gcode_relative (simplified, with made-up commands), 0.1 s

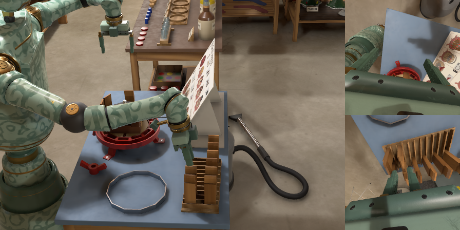R 661 -401 963, 21 -4 -98, 16 99 0, 24. L 407 243 1056, 0 0 -100, 99 -11 0, 110. Base. Camera 602 -1648 1915, 1 85 -53, 100 -4 -4

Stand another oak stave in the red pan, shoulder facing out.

T1 G91 G1 X0.2 Y1.0 Z-8.0
